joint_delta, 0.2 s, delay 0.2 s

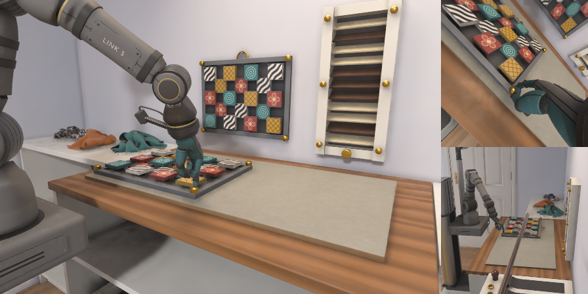R joints 37 7 -10 121 21 42 -61, 325 -225 60, -33 0 -95, 95 0 -33, 0, tips 28 66 79, 25 96 100, 5 34 54. Torso joints 478. Base. Camera -126 -616 270, 82 54 -21, 55 -84 -1

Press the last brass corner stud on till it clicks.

R482482496470442555564500t500500500i498494502m500500500 B500500500
